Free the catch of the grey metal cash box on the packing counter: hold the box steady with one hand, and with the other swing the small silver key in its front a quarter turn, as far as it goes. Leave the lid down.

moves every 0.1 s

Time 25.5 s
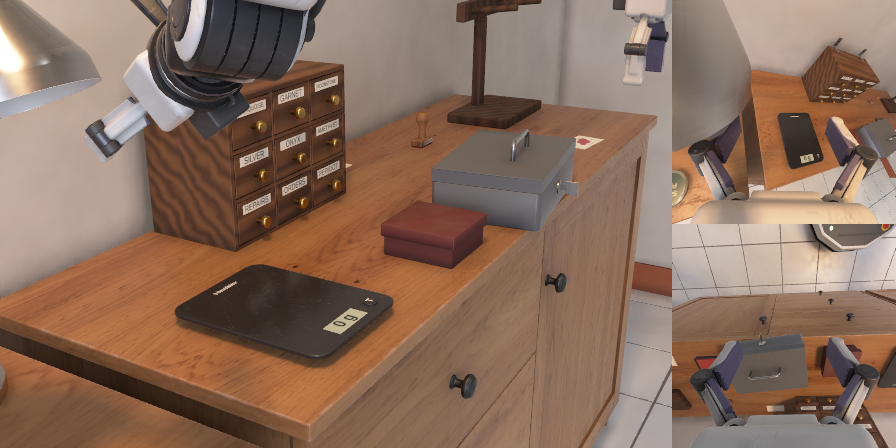C521 R602559541500600500446500416096e671470525 L459540426455544578568460561096e522459346

R501499499 L501499499
R498500498498501500500
R495502498494503500500
R489506496488507500500
R483508495484510501488
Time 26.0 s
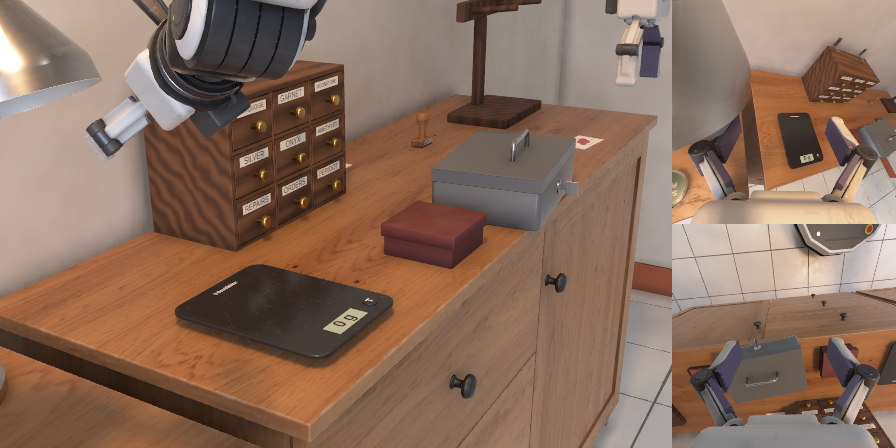C521 R599561541500599489441491420096e668470526 L459540426455544578568460561096e522458346

R476511494479514502500
R470513493475518502478
R465514492472522502500
R462515491473524503486
R460514491474526503500
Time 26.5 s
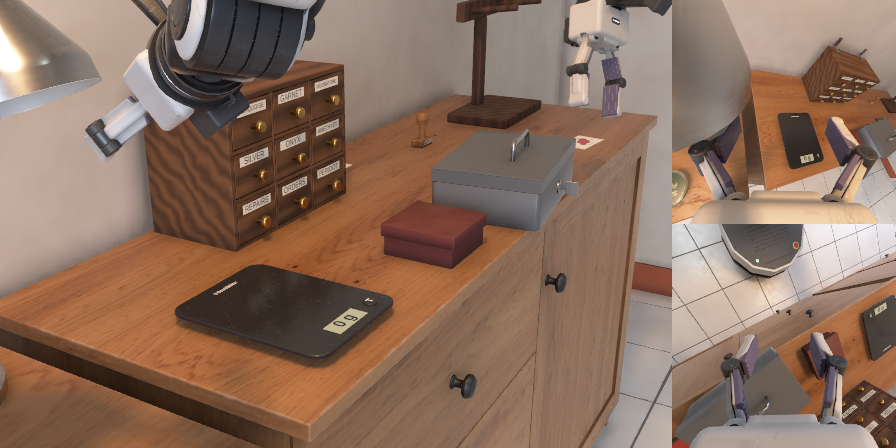C521 R584568537489587452420463452060e648473531 L459540426455544578568460562096e522458346

R461514491476527503500
R460514491477529502500
R460515491478531502500
R460514492480532501500
R460514493482533500500
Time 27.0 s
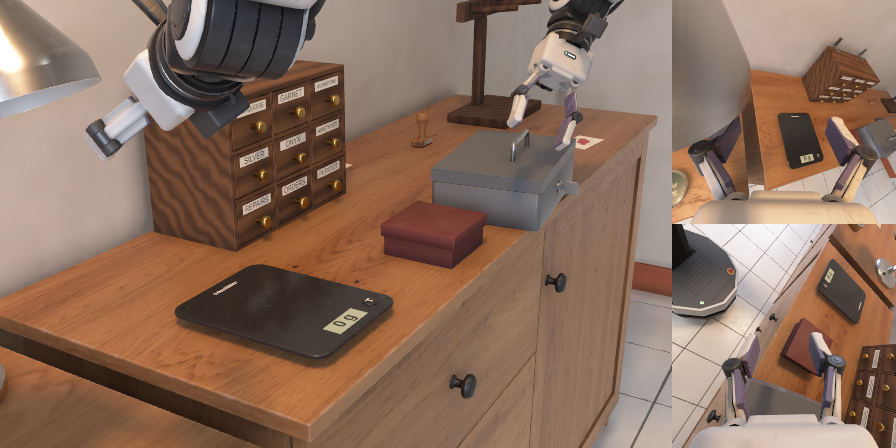C521 R564575534460566437411455509060e634483536 L459540426455544578568460561096e522458346

R461514493484533498500
R462515494485534498500
R464515494486534497500
R465515495487535496500
R469515496488534495500
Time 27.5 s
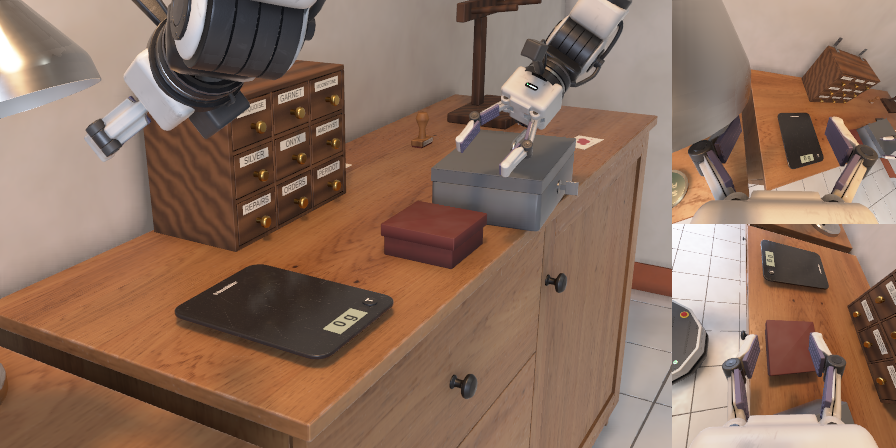C521 R546582531433557452429469563060e624487536 L459540426455544578568460561096e522458346

R472516497489534494500
R475517499490533492500
R478516499491532492500
R480516500492531491500
R483517500492531491500
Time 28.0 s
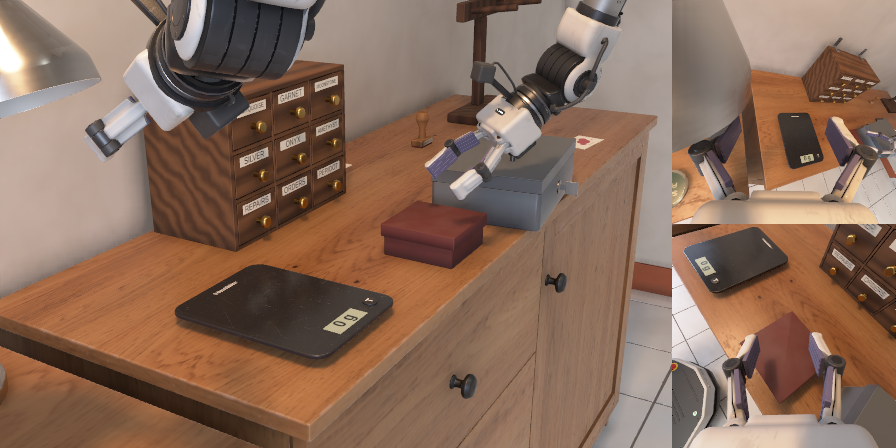C521 R534591531423561481467489594060e610487529 L459540426455544578568460561096e522458346

R487517501493529490500
R491515502494526491500
R494512502495521492500
R497509501496516494500
R499505501498511496500
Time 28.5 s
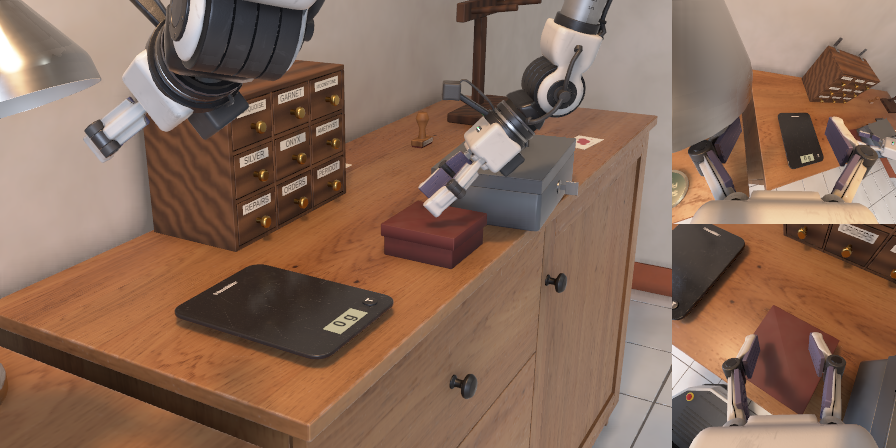C521 R530597532429570501502500600060e597486520 L459540426455544578568460561096e522458346

R500502500
hold
hold
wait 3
R502498499
hold
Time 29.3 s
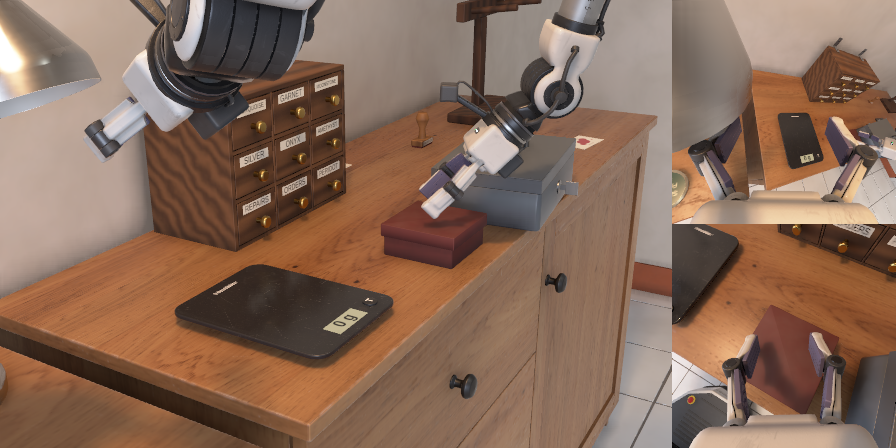C521 R530598532430571504505500600060e595486518 L459540426455544578568460561096e522458346

hold
hold
R501500500
R502505500500499500500
R503509501
R503511501500499501500
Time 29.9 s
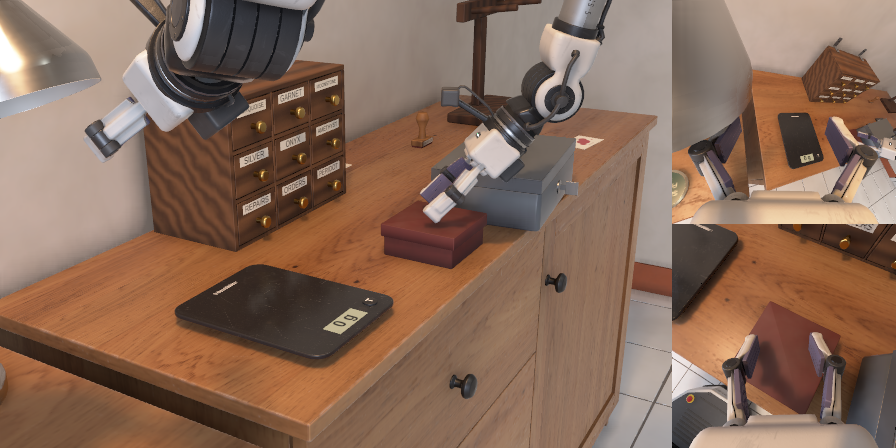C521 R530600532430571503504500600060e595487519 L459540426455544578568460561096e522458346

R502508501
R502506500
R500503500
R495503502
R488502505
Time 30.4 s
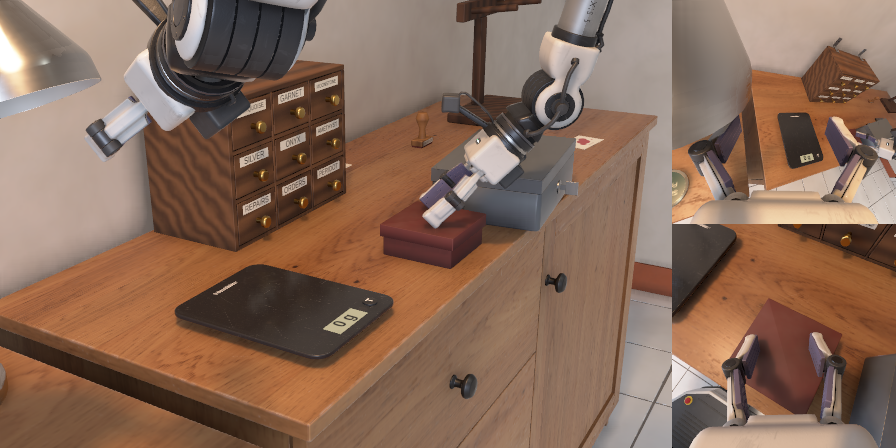C521 R530601533429570503504500600060e594490520 L459540426455544578568460561096e522458346

R479502509
R470502512
R462502516
R457501518
R454501520500501500500
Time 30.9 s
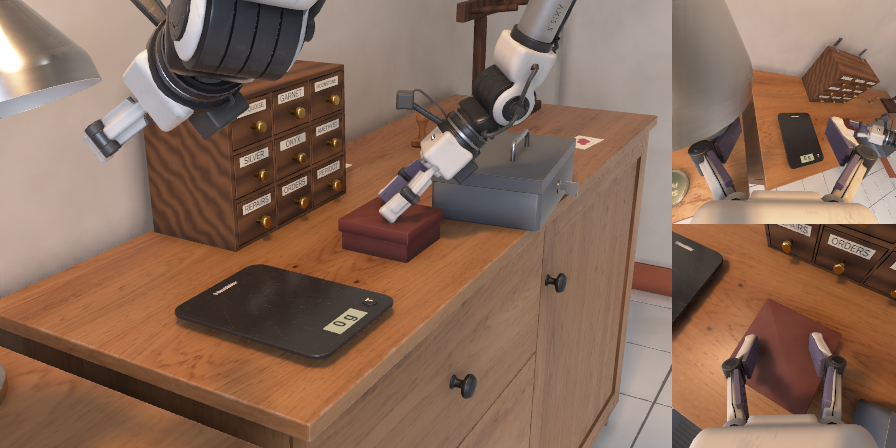C521 R513602540429571502503500600060e587495516 L459540426455544578568460561096e522458346

R454502520
R459502518
R467502514
R475502511
R482502508
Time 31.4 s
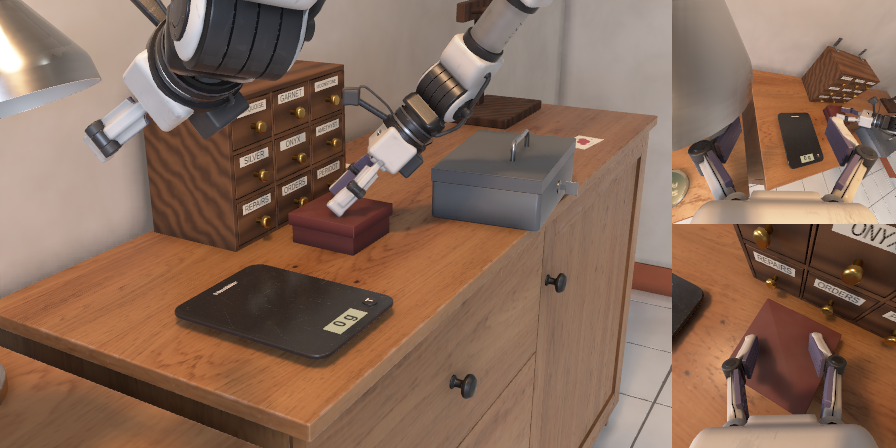C521 R497602547429571502504500600060e579505513 L459540426455544578568460561096e522458346

R490502505
R496502502
hold
hold
R501499500500500500508
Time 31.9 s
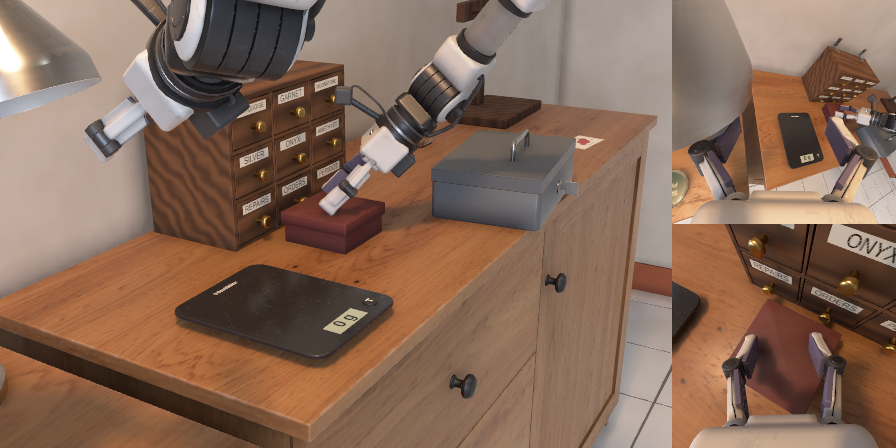C521 R495602547429570503504500600060e578507513 L459540426455544578568460561096e522458346

R501497500
R501494500501500500500
R504485501504496501500
R510476502508491501500
R524468508512485501500
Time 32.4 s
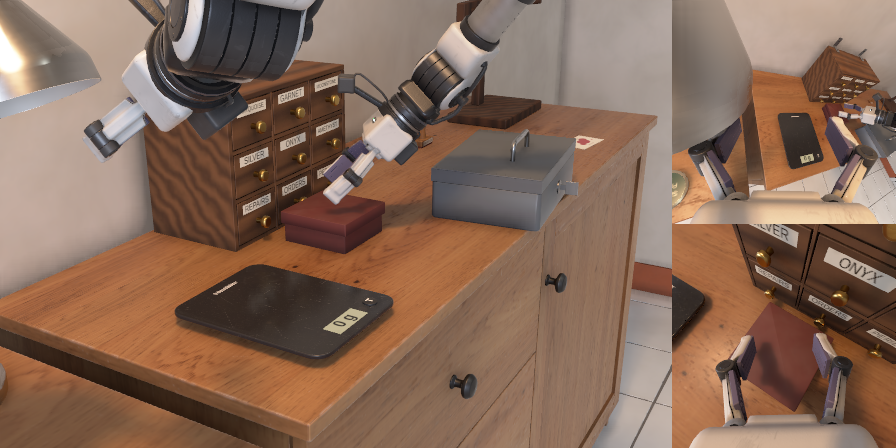C521 R496596548428570502497493600069e580503513 L459540426455544578568460561096e522458346

R538465515514481501500
R550469520514481501500
R555474522512482501500
R557480523511484500500
R558483524510484500492
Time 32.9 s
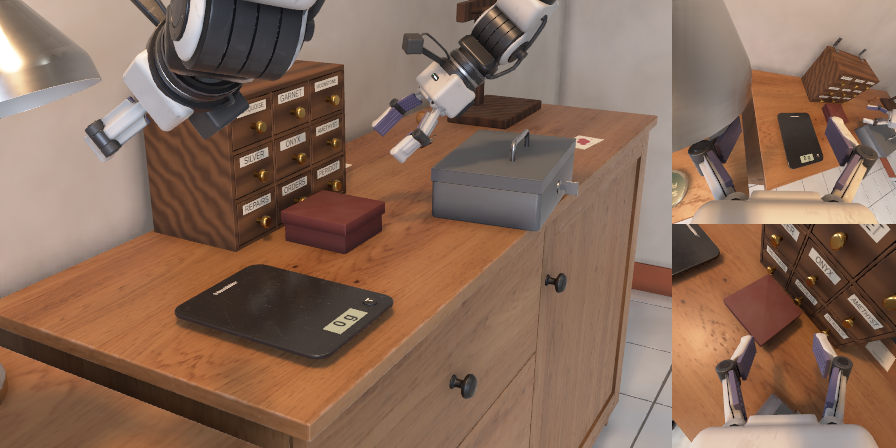C521 R520583559427569496469472591069e600489525 L459540426456544578568460561096e522458346

R559487524509485499500
R560489524509486499485
R560491524509486499500
R560493524509486500492
R559495524509485500500
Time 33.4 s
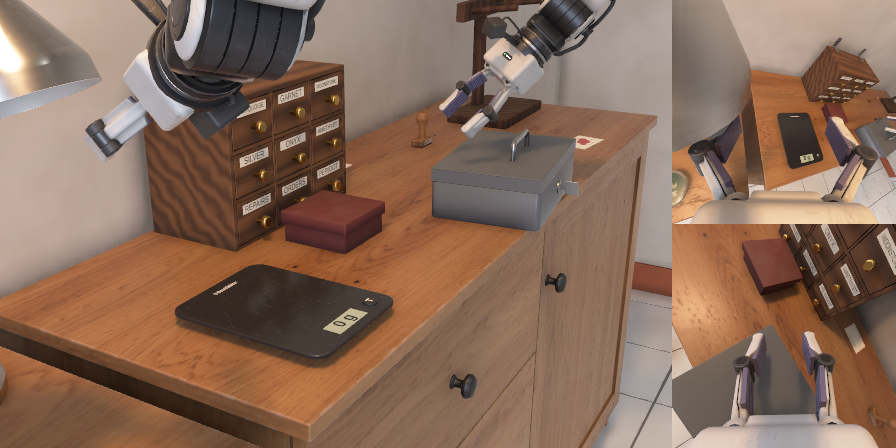C521 R547578570428569490450459576044e629487537 L459540426456544578568460561096e522458346

R559497525509484499500
R559500525510482499500
R557504524510481499500
R547510519511480499500
R534514513510481499500
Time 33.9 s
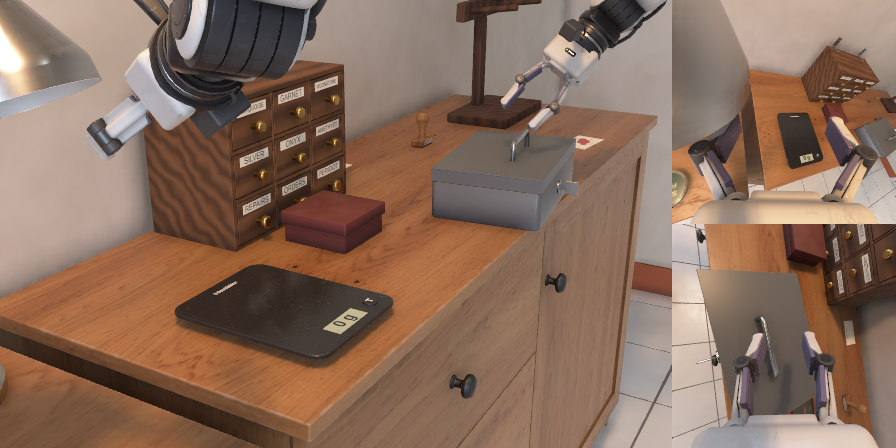C521 R572580582432571480431448551044e652495543 L459540426455544578568460561096e522458346

R517516506508484499500
R506514501506488499500
R500508498503493499500
hold
hold
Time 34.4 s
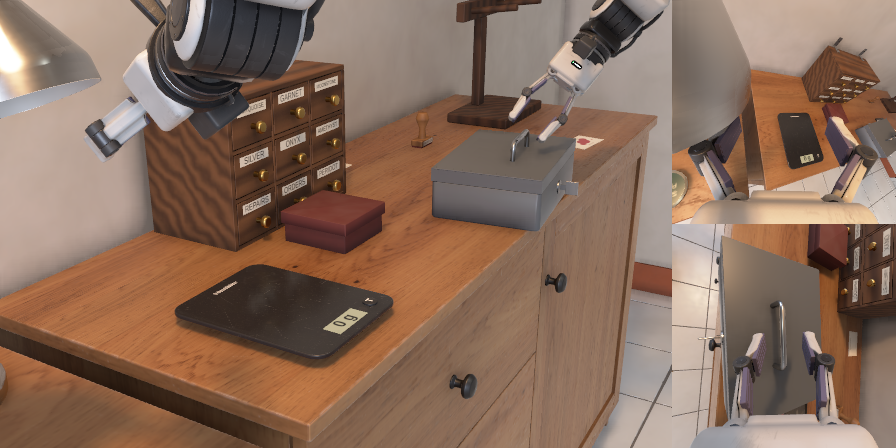C521 R574585583436573475425446537044e649499545 L459540426455544578568460561096e522458346

R502499499
hold
R499502498501500500488
R495505496
R492509494500501500482
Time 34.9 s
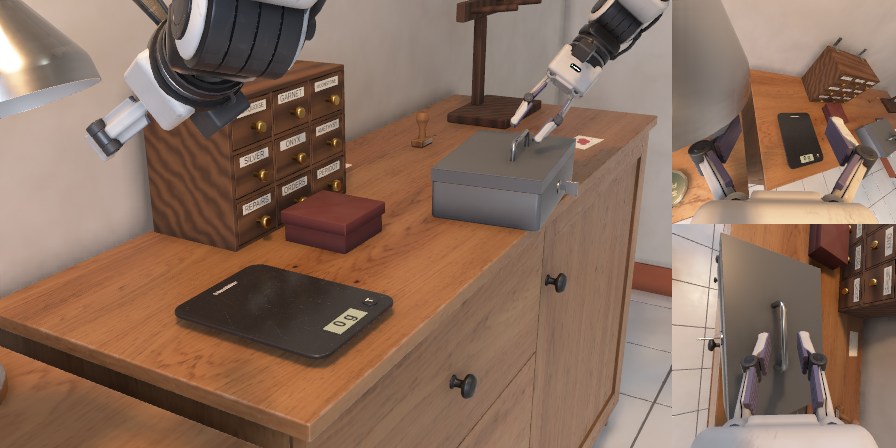C521 R573586582436573476424446537029e648499545 L459540426455544578568460561096e522458346

R489512493
R491510495
R495505496
hold
R501498498
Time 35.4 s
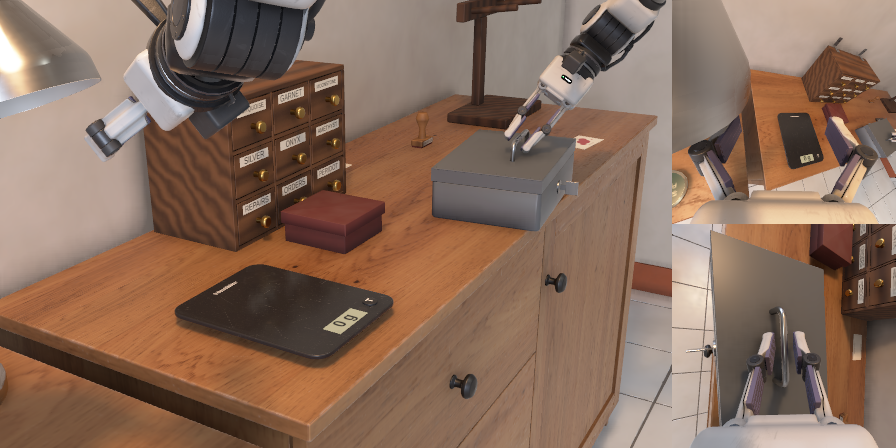C521 R570590581436573476425446538022e644500545 L459540426455544578568460561096e522458346

R501498499501500500478
hold
hold
hold
hold
hold
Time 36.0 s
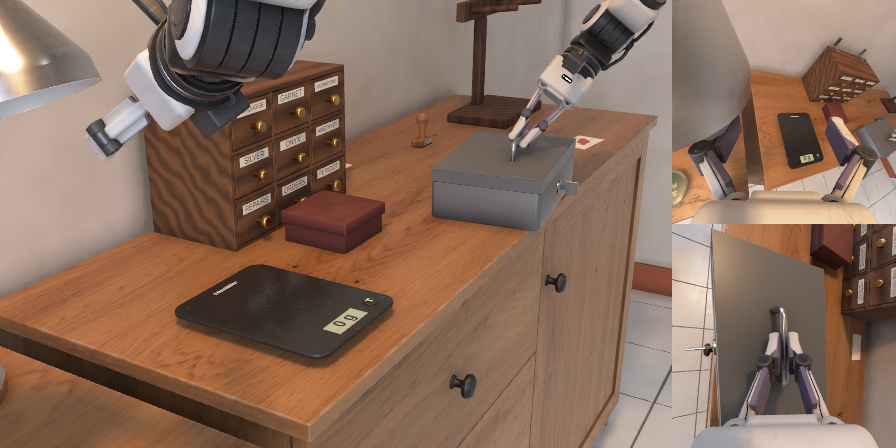C521 R570590581436573477425446537007e643500545 L459540426455544578568460561096e522458346

R498499495
R494498490499500501500
R488498482499499501500
R482498474500498500500
R475498465500497500500
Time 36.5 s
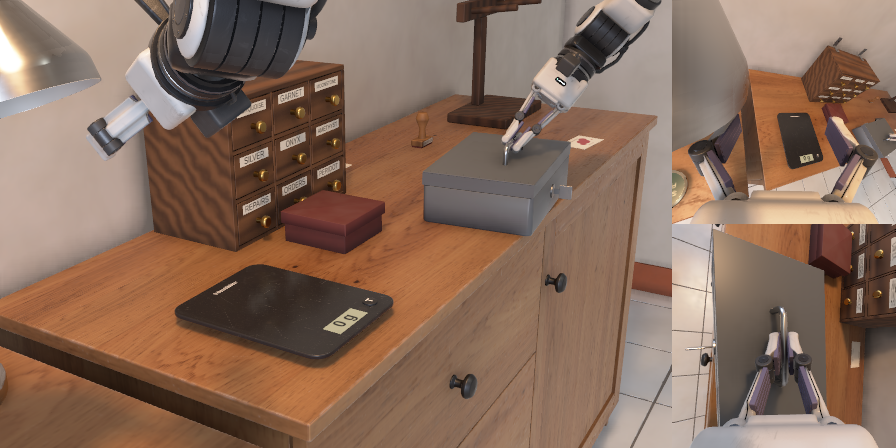C521 R566590575436573476425445536007e642498544 L459540427455544578568460561096e522458346

R470498458500496500500
R467498454500495500500
R466498453499495500500
R468498456499495500500
R472498460499496500500
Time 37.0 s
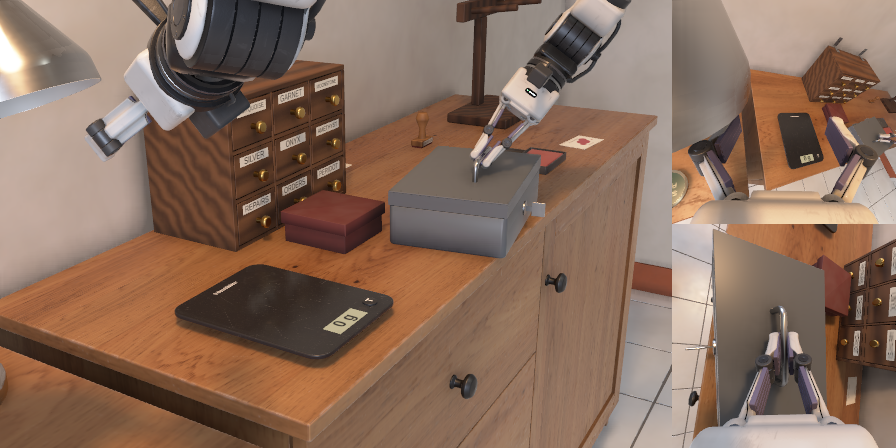C521 R550590555438573472422445531007e627491539 L459540426455544578568460561096e522458346

R478498468500497500500
R484498475
R490498484500498500500
hold
R499498497
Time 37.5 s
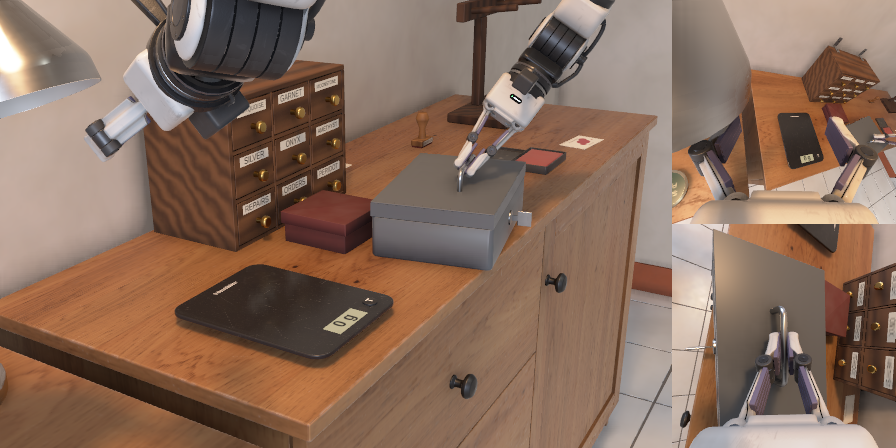C521 R544590546438573470421446529007e619488534 L459540426455544578568460561096e522458346

hold
hold
R501498498500500501517 L503505504501504501500
L506510511502507503500
R501497499 L511516521502511504500
R502497500500499500505 L515519529502514505500
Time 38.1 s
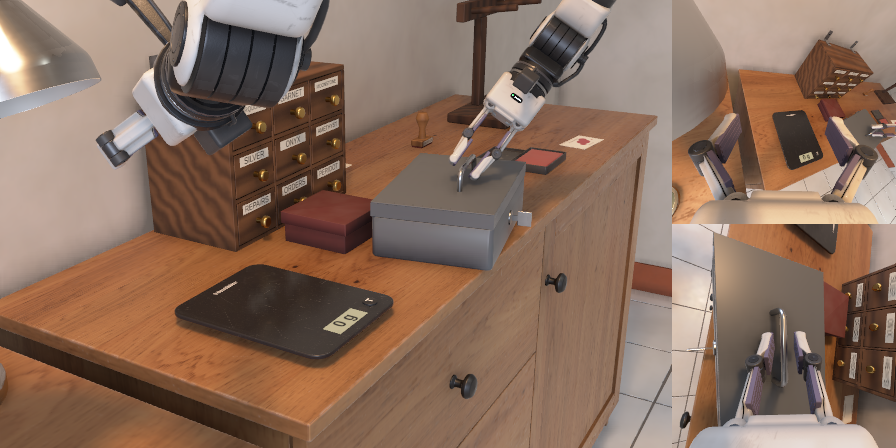C521 R544589546438573470422445530027e619488534 L461544432462541583575462554096e519460350

R506494502 L520522539503517506500
R510490504499500500500 L525524547504518507500
R513486503496504502500 L529524551504518507500
R516485501493508505500 L530523552504517507500
R519484499488513510500 L530521552503516506500
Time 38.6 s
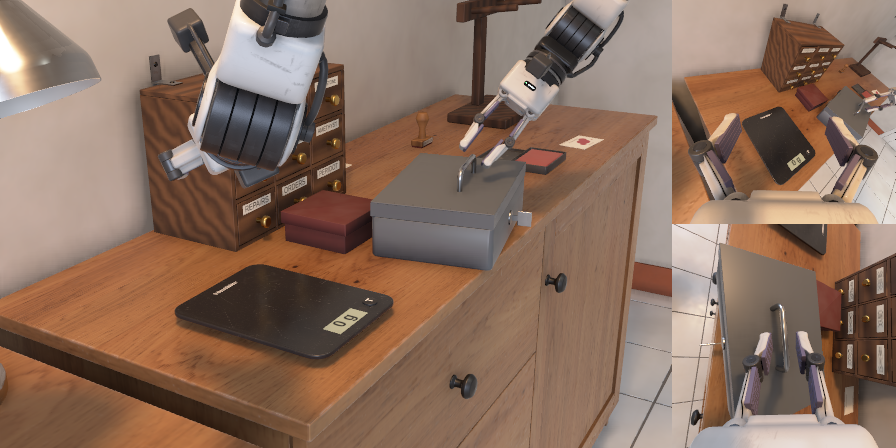C521 R549584547433568470426444538029e628486536 L473556455483534592591469529096e516469377

R522486498483517513522 L530521552503515506500
R522492497481519514500 L530519552503515505500
R520498495481519514540 L530519552504514505500
R518505491481520514540 L530519552504514505500
R519510487480519514540 L529519551503514505468
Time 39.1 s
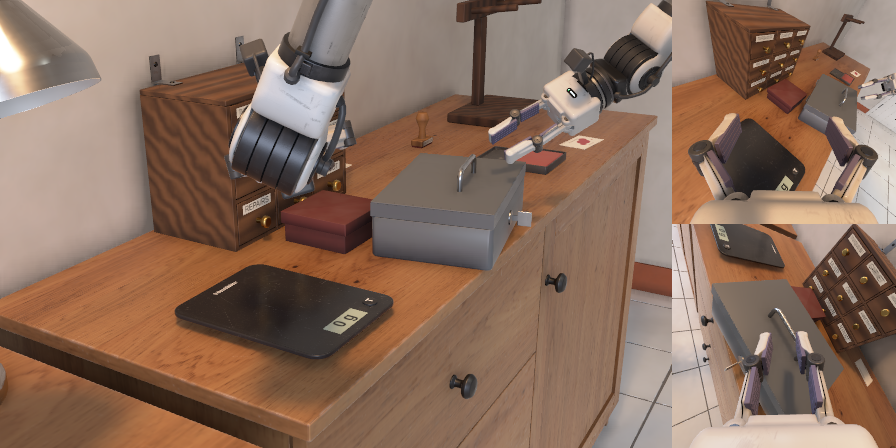C521 R559583546412542478457448574029e651496544 L486565481502529596597476505096e521482403

R521516483480520514540 L530520551503515506500
R523519482481519514540 L530519551503514506460
R523522481482519514540 L530519550503514506460
R522524481482519514526 L530519550503515506460
R519524483483517512500 L530521550504516506460
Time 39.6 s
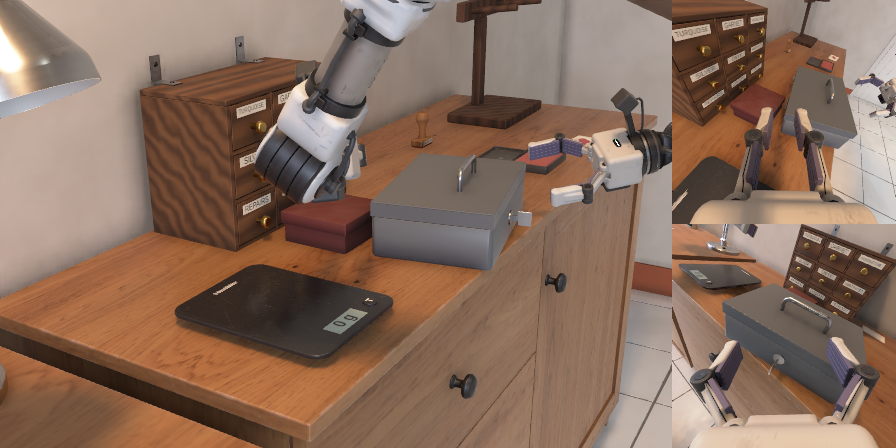C521 R569593538401516499494470595096e658512548 L501575506523527593597486480014e527498420

R515523486485515511500 L529522550504517506500
R510522489487514510500 L528522546504517506500
R507522490487513509500 L527522542504517507500
R502521493488512509500 L521518532504515506500
R499518495490510508500 L515514521503512505500
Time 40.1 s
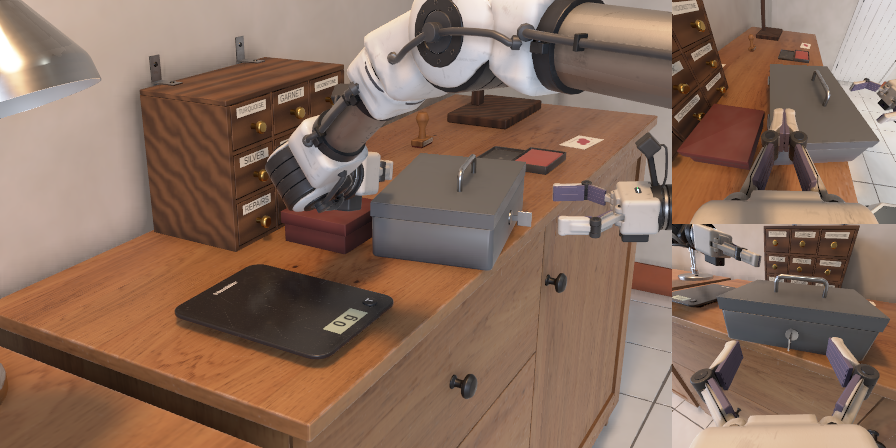C521 R574604534402504519518492598096e634526549 L513586527546526585588497453000e528525428

R496515497492508507500 L509509511502508504500
R495511498494506505500 L505505505502505503500
R496506499496504503500 L503501502
hold
L501499498500500500500
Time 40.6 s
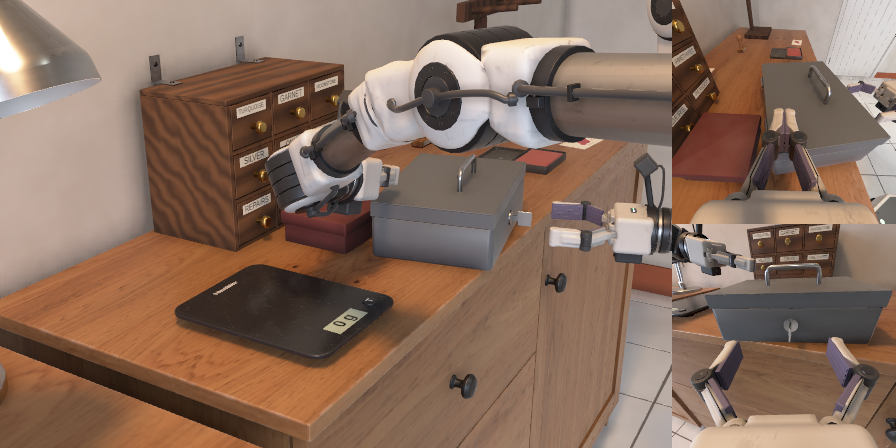C521 R572609534403500526526500597096e619534545 L514588530550526582585500448000e528537428

hold
hold
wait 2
R500499498
hold
R499499498
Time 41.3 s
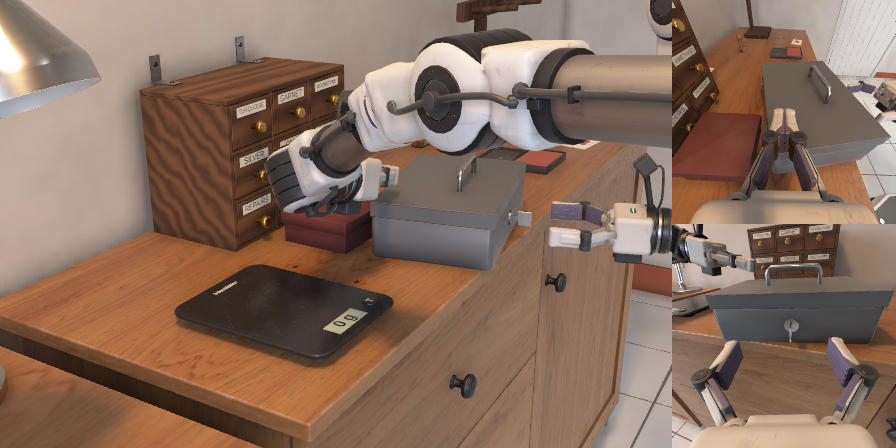C521 R572609534403500526526500597096e618534545 L514588530551526582585500448000e528538427

hold
R500498498
hold
hold
hold
L503503497
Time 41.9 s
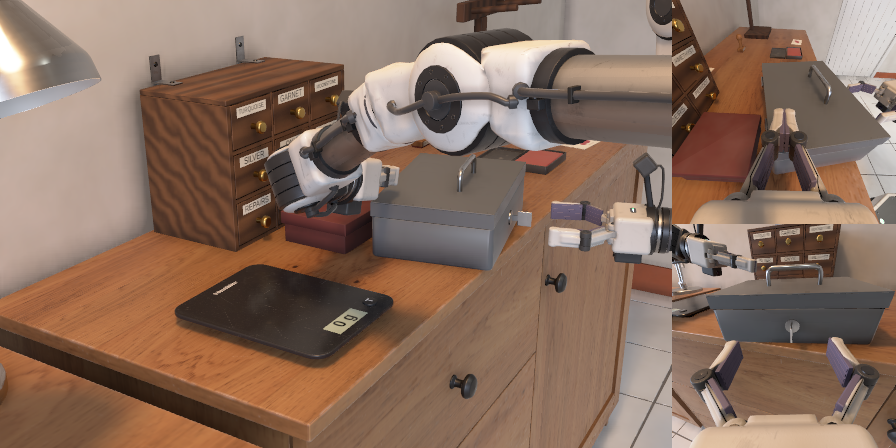C521 R572608534403500526526500597096e618534544 L514588530551526582585500448000e528538427

L505509496
L506513496
L504512496
L503509497
L502506497
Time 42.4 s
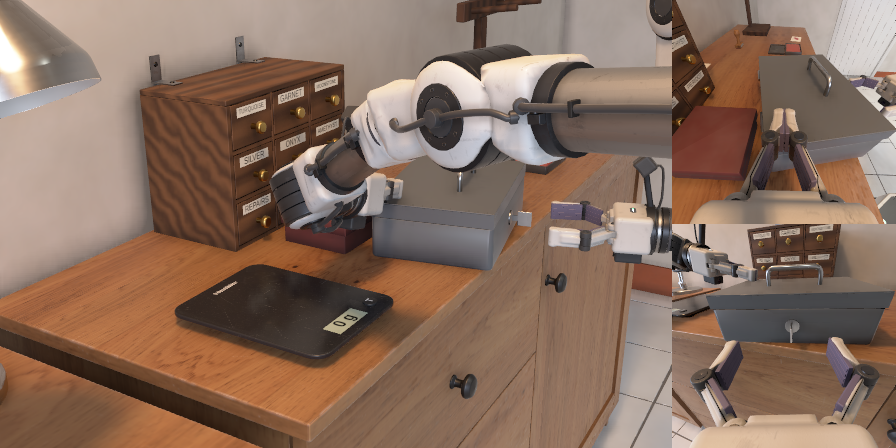C521 R572608534403500526526500597096e618534544 L516593529551525582585500447000e528541427

hold
L502504497
hold
hold
hold
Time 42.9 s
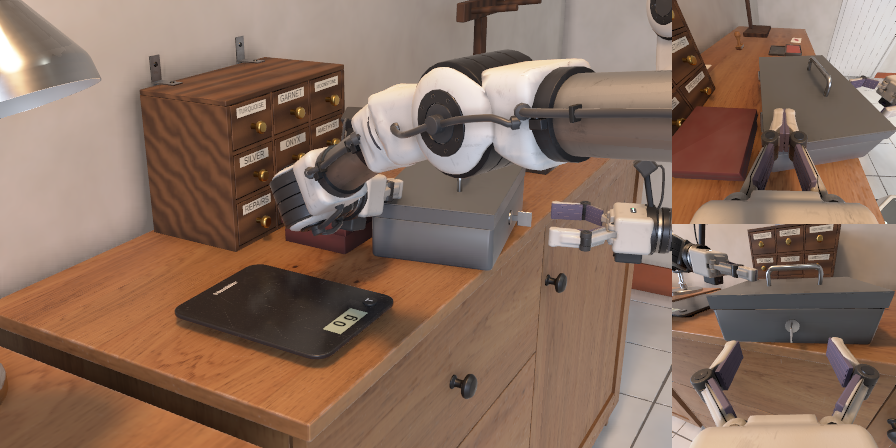C521 R572608534403500526526500597096e618534544 L516593529551525583585501448000e528542427

R496499503501500500460 L502503497
R491499506502501500460
R488499508501504500460
R488499508500508500460 L502502497
R489499506499509500460
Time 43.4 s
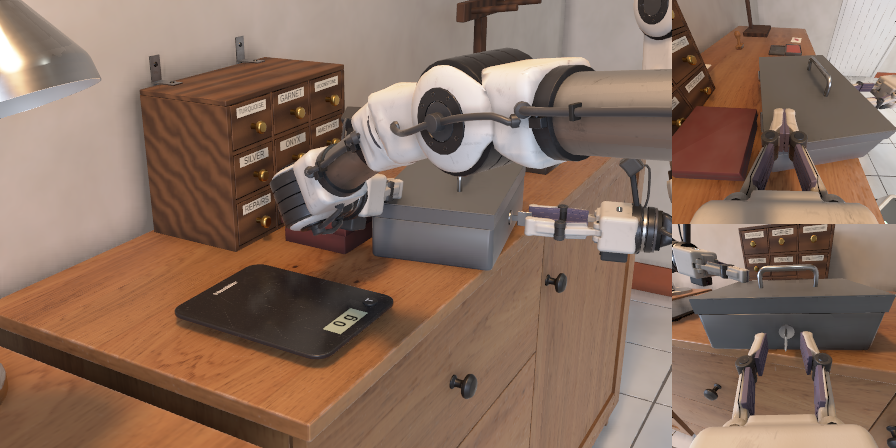C521 R568608537405500532532500595030e613534542 L516593529551525583585501448000e528542427

R491499504500507501500
R495499502500504500500
R498499501500502500500
hold
R500499499500500500486
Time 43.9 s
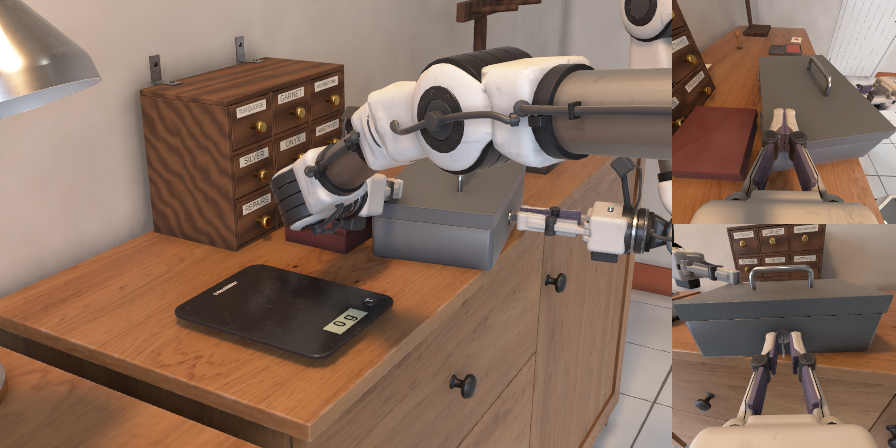C521 R566608538407500537537500593011e608534540 L516593529551525583585501448000e528542427

hold
hold
hold
R500499499502500499500
R500499499511500496500
R500499499523500491500
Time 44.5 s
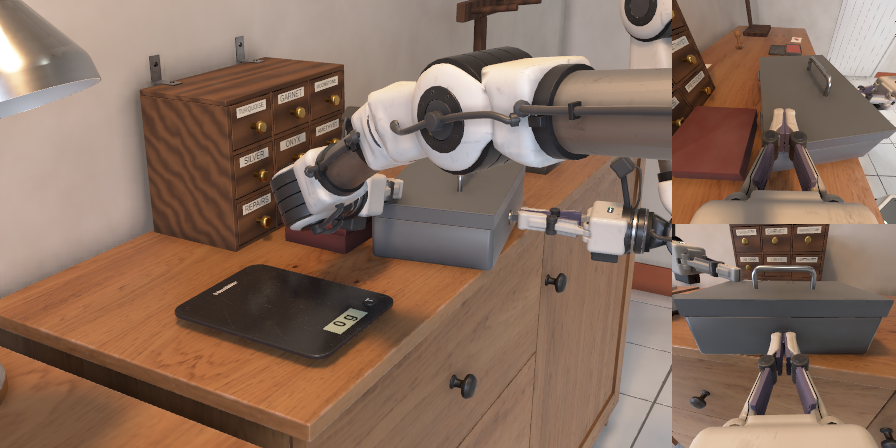C521 R566608538407500536536491593002e608534540 L516593529551525583585500448000e528542427

R500499499537500485500
R500499499547500481500
R500499499554501479500
R500499499557501477500
R500499500555501478500
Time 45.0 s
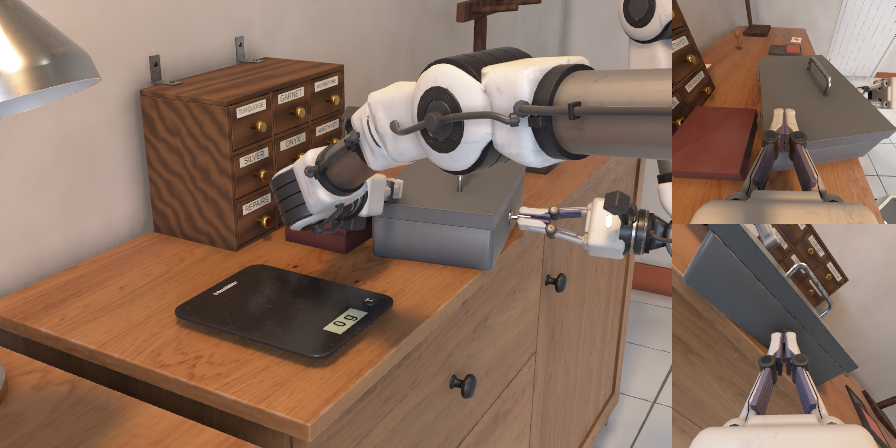C521 R565609538407499536521418553002e607534540 L516593529551525583585500448000e528542427

R500499500550500479500
R500499500540501484500
R500499500530501488500
R500498500521501492500
R500498500514501494500
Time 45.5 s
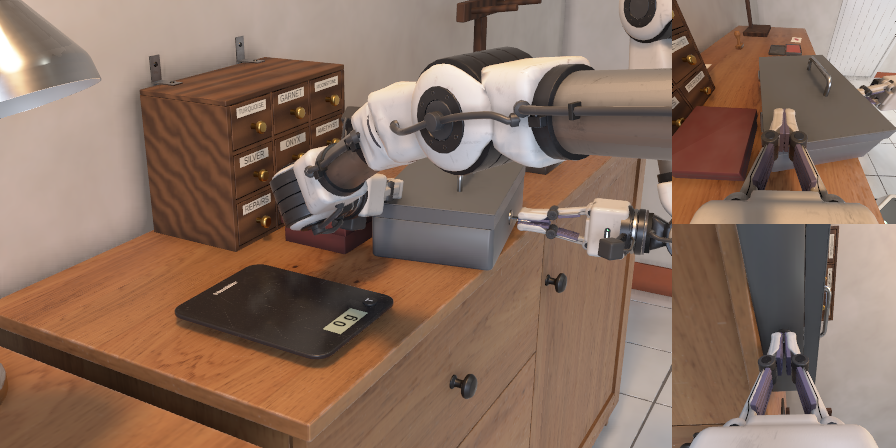C521 R565609538407500536500400500002e607534540 L516593529551525583585500448000e528542427

R500498500509501497500
R500498500506501498500
R500499499499500501500
R500499499497500501500
hold
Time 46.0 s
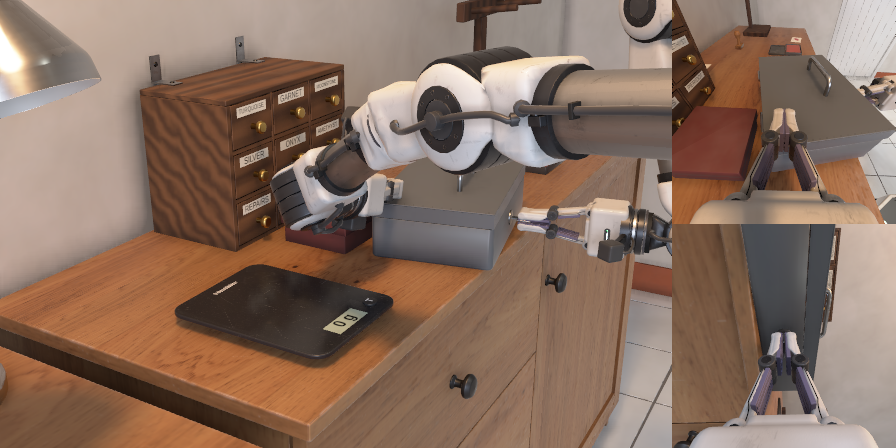C521 R565609538407500536500400500002e607534540 L516593529551525583585500448000e528542427

hold
hold
R500499499501500500510
hold
R501499499
R502499498500499500500
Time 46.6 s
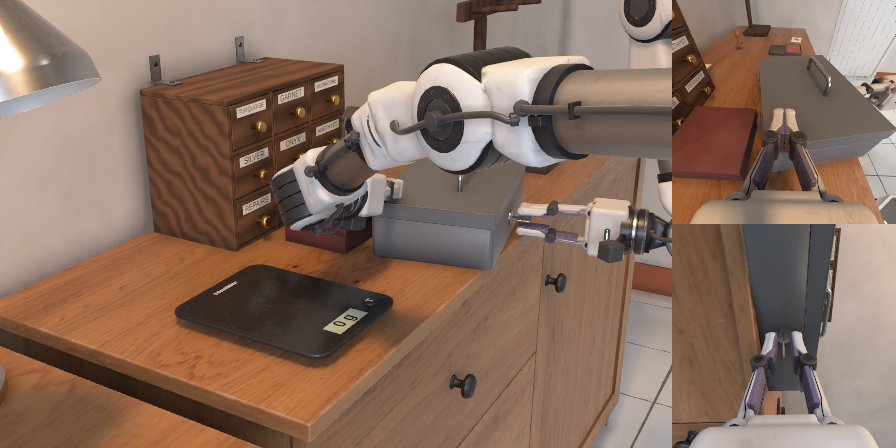C521 R566609538407500536500400499016e607534540 L516593529551525583585500448000e528542427

R506499496500497500500
R511499494500495500506
R518500492500492500500 L501498496
R522499490499489500500 L501494495
R518494491496488501500 L499488493
